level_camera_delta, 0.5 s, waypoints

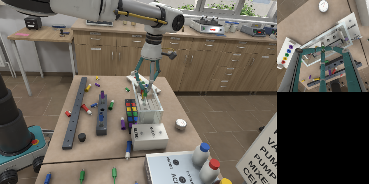R 72 373 589, 0 100 0, -78 0 -62, 10, tips 0 -10 199, 11 7 199, -10 6 199. Base. Camera 526, 6 55 83, 100 -10 0

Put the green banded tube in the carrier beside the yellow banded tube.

R502515502500500500490t500507498i485494494m515493494 B500500501
